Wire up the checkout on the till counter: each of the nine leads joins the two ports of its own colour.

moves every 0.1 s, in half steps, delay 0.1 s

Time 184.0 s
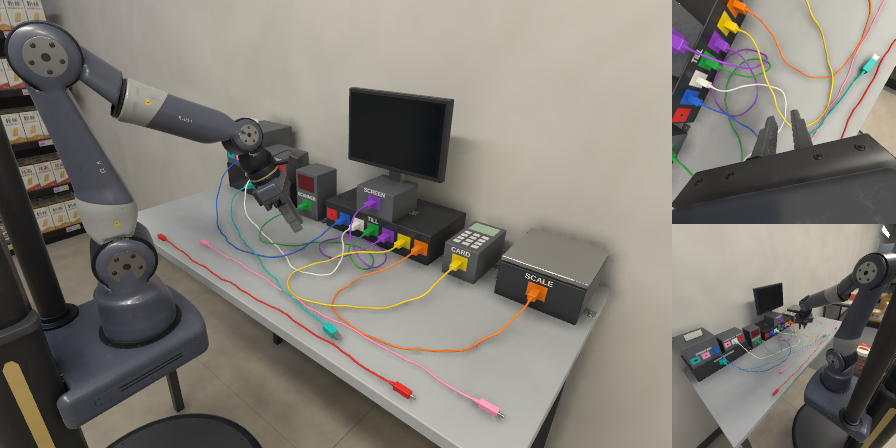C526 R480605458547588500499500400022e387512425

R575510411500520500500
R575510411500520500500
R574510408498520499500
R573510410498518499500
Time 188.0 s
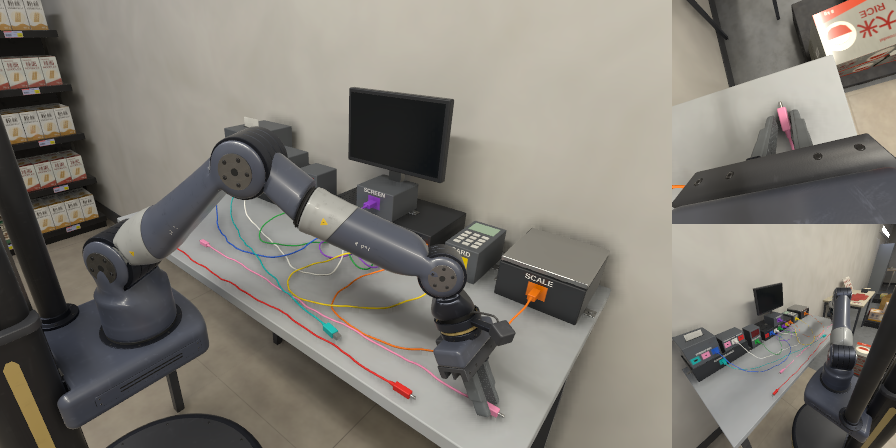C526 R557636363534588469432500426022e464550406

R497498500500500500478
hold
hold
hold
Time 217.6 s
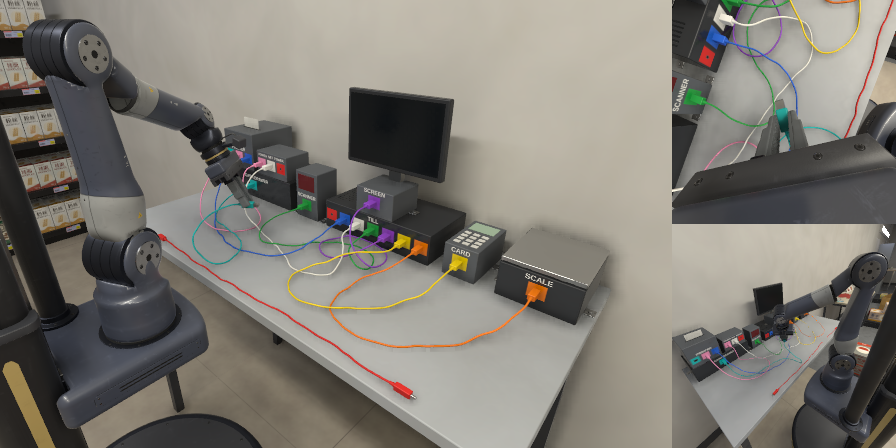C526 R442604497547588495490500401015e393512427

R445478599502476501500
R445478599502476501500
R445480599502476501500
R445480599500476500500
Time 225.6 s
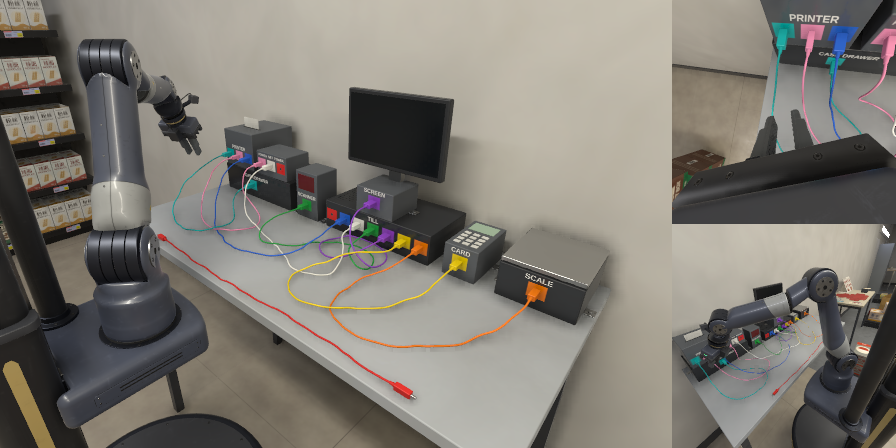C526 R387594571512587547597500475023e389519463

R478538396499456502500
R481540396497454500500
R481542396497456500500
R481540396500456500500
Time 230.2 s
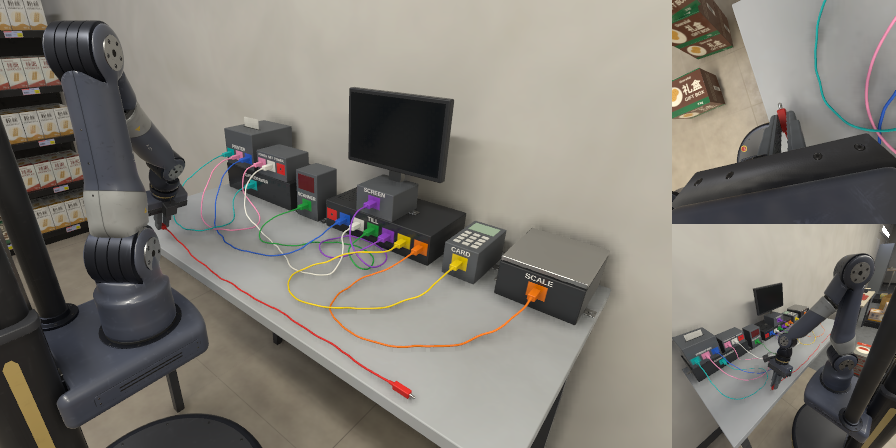C526 R379626513469589535574500567011e394512437

R572432547502552501500
R579438552502554501500
R580442553500556500500
R582444554498558499500
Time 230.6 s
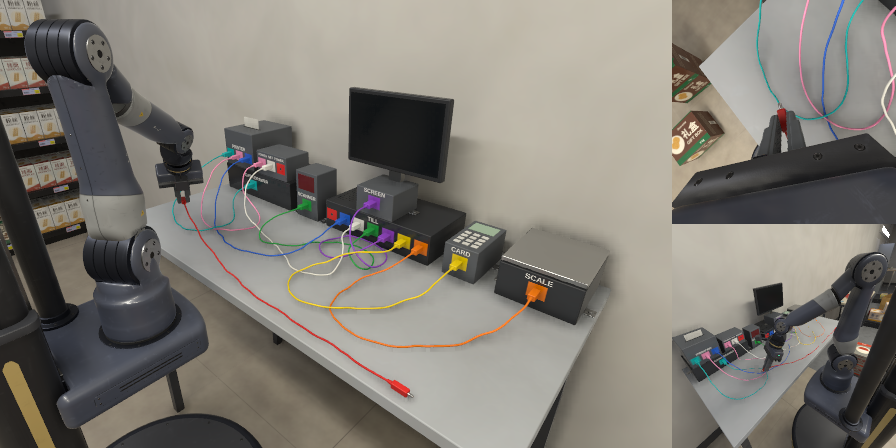C526 R394611523484588544594500534011e393512428

R583442553500558500500
R581442552501556498500
R580444550501556498500
R580446553500556500500
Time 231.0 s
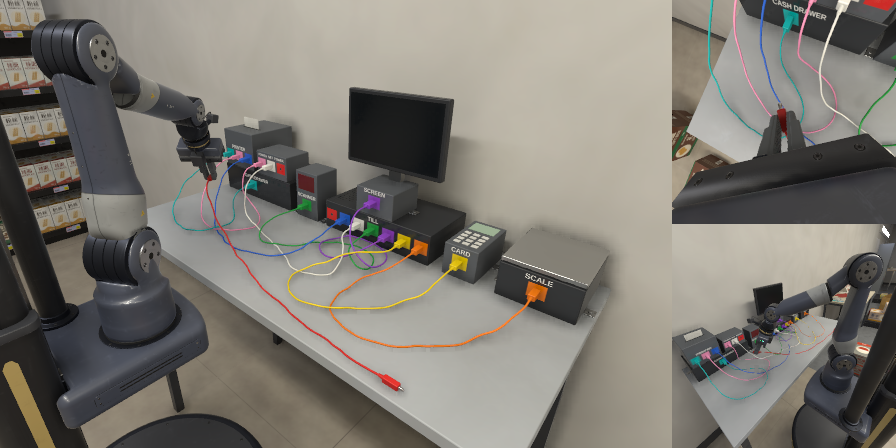C526 R413598534504588547600500491011e394512431

R586448555500556500500
R587456554500552500500
R593468556501548498500
R593482556501540498500
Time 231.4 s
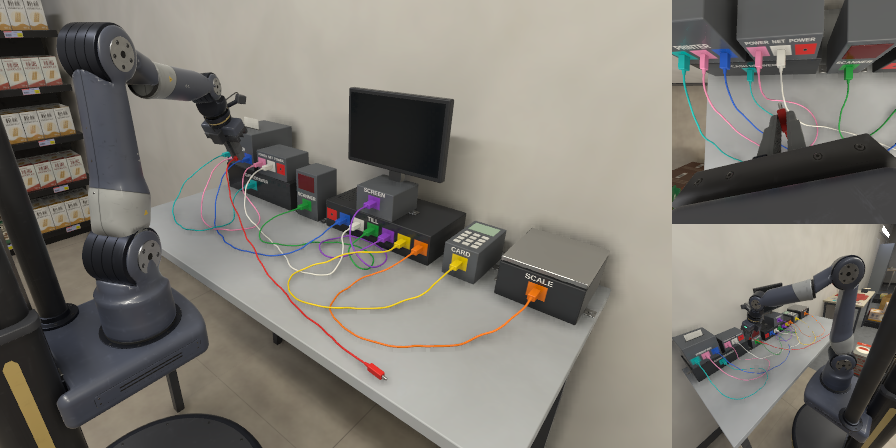C526 R432588546522589541588500452011e397513442

R584492548501532498500
R567496538501524498500
R540498523500516500500
R522498511500508500500
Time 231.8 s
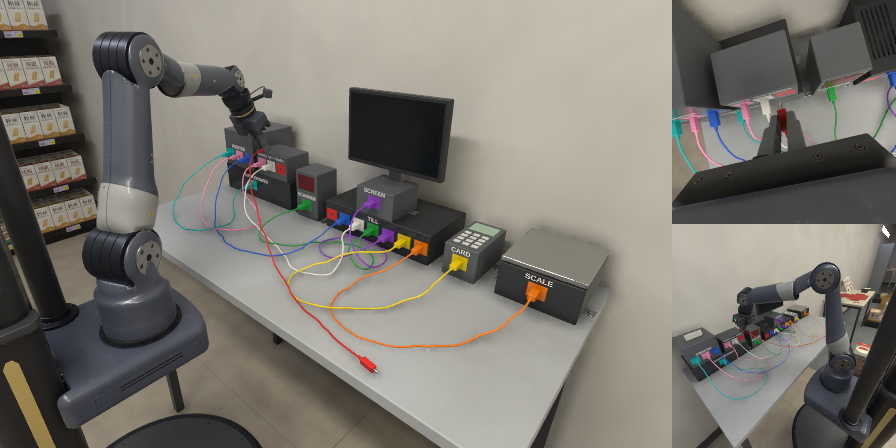C526 R449586556531588535575500434011e403516456

R510498503
hold
hold
hold
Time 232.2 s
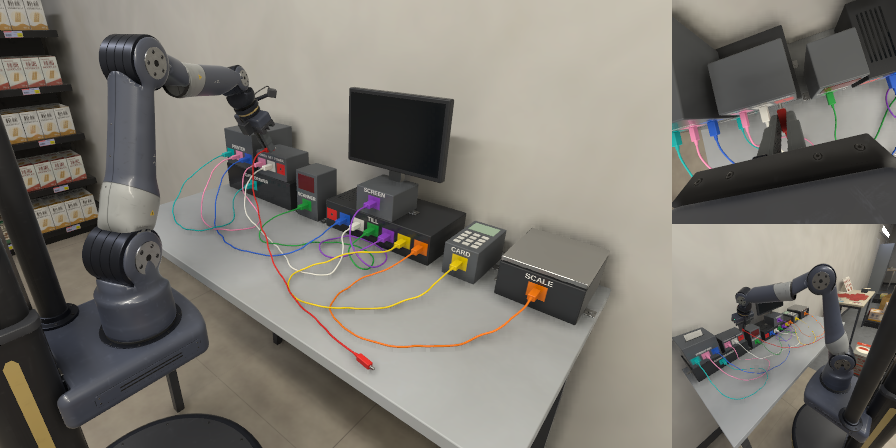C526 R450586557532588534573499432011e404517459

hold
hold
R498498496
hold
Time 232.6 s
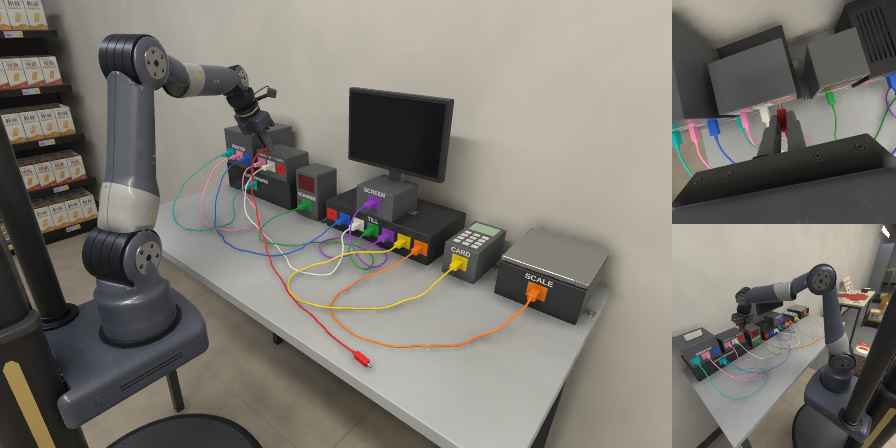C526 R450586557532588534573499432011e404517459

hold
hold
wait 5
R500518497502500501500
R501542496
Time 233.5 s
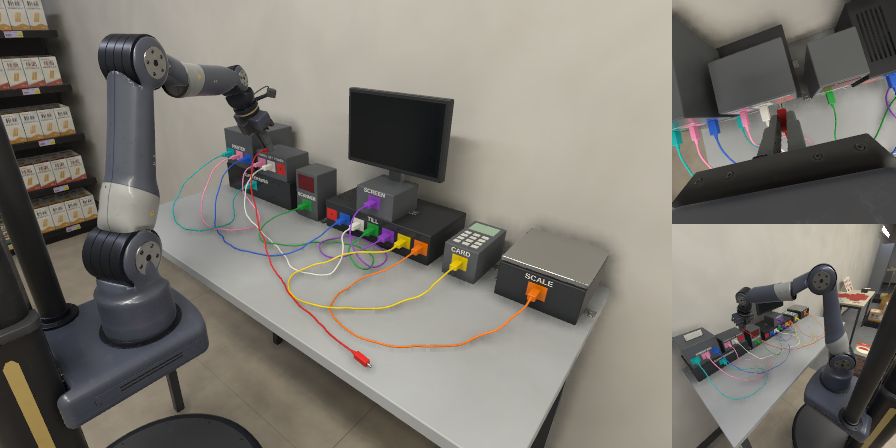C526 R450588557532588534573500432011e404517459

R502560497503500500500
R502566497
R503556500
R504540501
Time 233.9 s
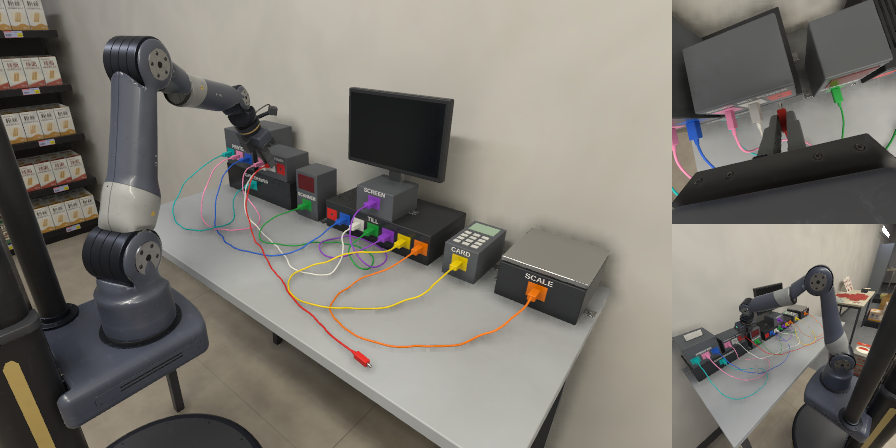C526 R450600556532588535573501432011e405518461

R508520506
R511506508
R513498510
R511498508
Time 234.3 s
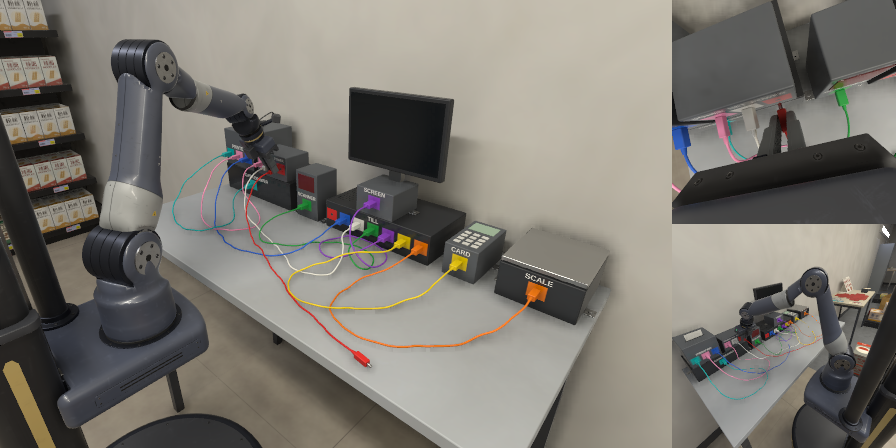C526 R452604558532588535574501432011e406520464

R512500511501500498500
R516498515
R520498520
R525498524
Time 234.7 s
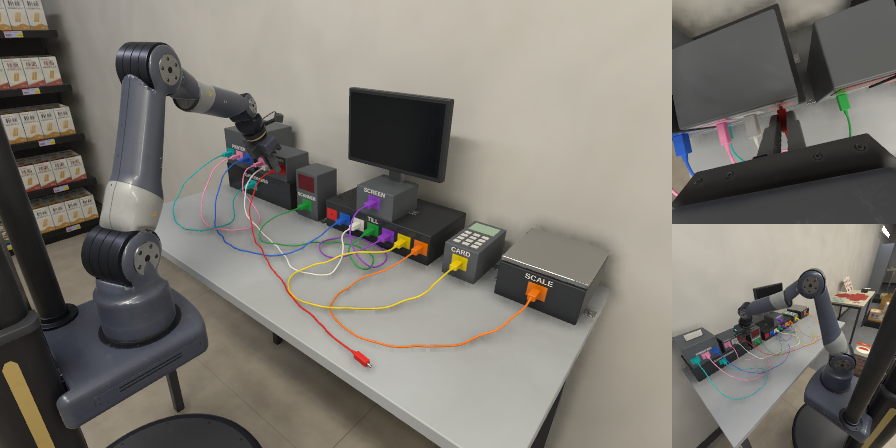C526 R454604560532588535573500432011e408521467

R521498518
hold
R515498514
R510498507
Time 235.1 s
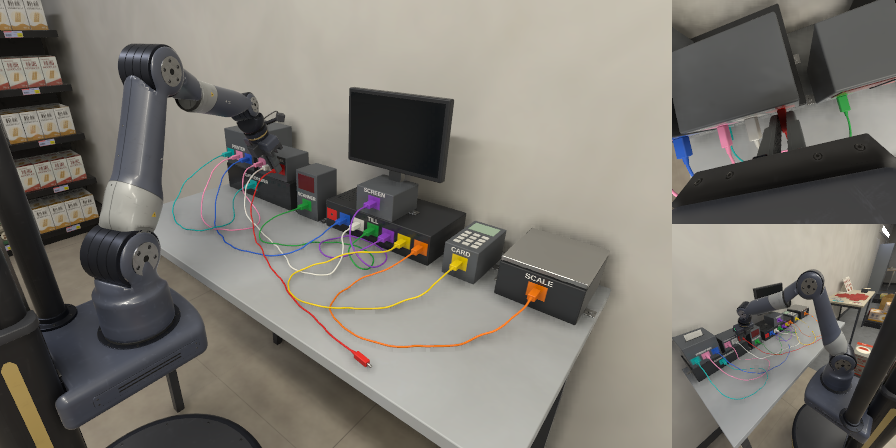C526 R454604561531589534573500432011e408522468

R504498501
R499498494
R498498493
hold
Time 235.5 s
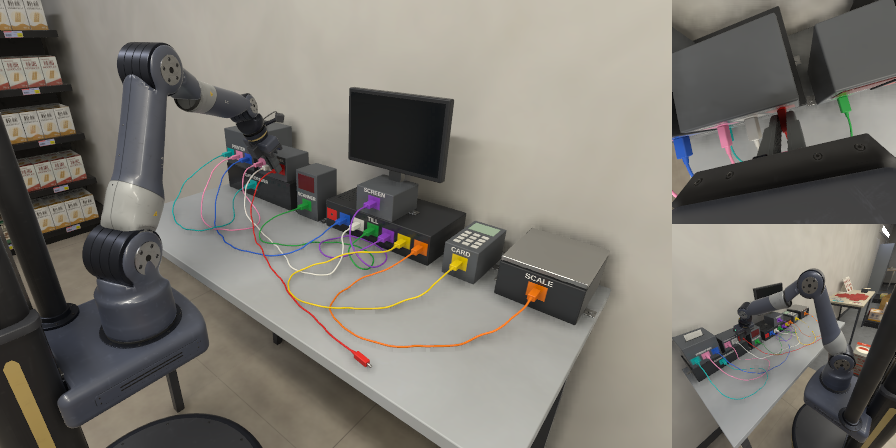C526 R454604561532588536574501432011e408521466

hold
R501496496500500500510
R502496497500500500511
hold
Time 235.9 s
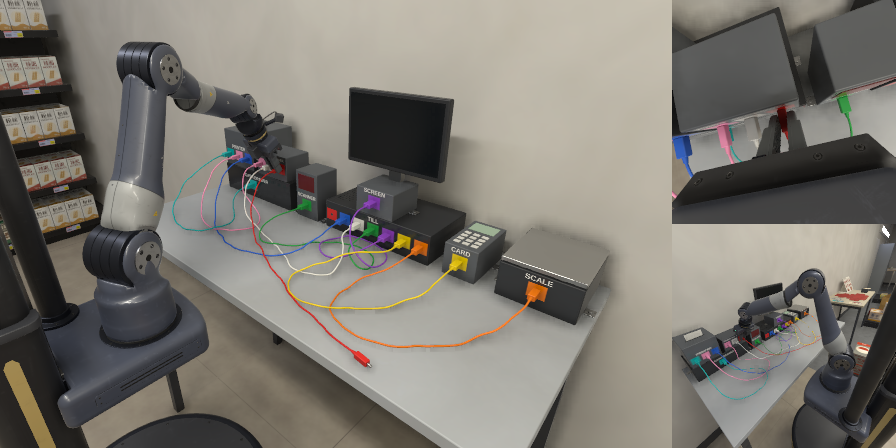C526 R455604561532587536574501432017e408521466

hold
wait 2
R496492495
R491482488
R479462472
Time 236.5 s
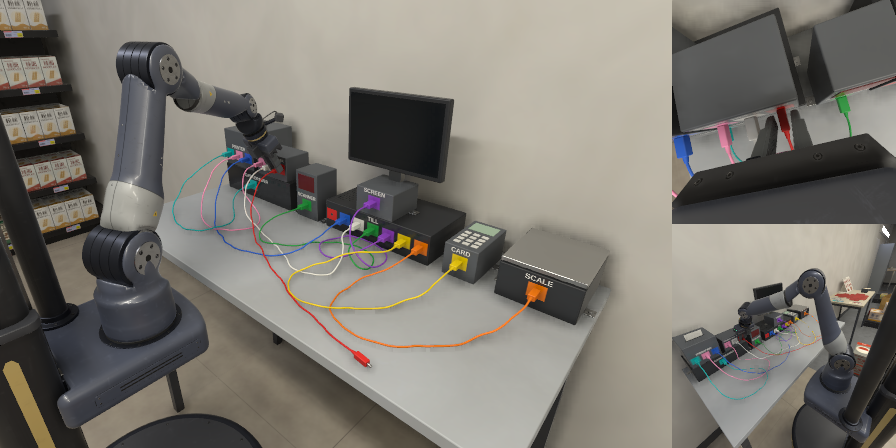C526 R454603560533587536574501432022e407521466

R466446449500504500500
R458452423499510502500
R458470406499516502500
R464488395500520500500
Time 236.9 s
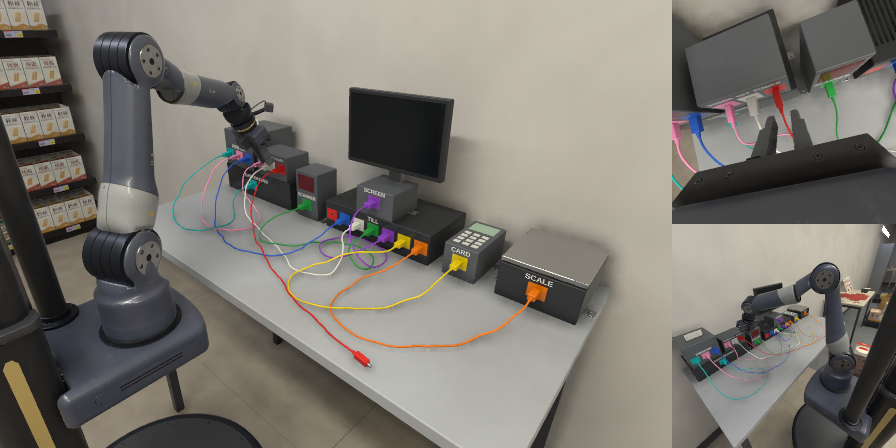C526 R446594547534588534570501429022e400514449

R470498390500524500500
R487506388499526502500
R504510385497528500500
R523514387497530500500
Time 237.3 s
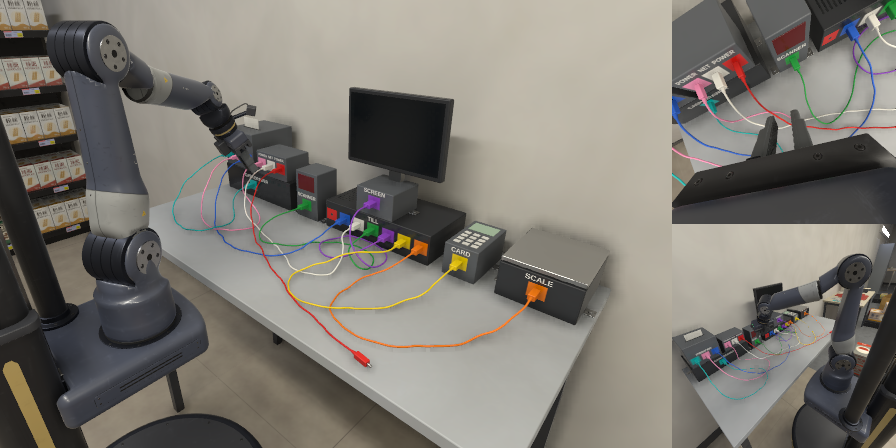C526 R441593527539588529558501419022e395512435

R538516391499532502500
R547518395500532500500
R550520397500532500500
R553520397499532502500
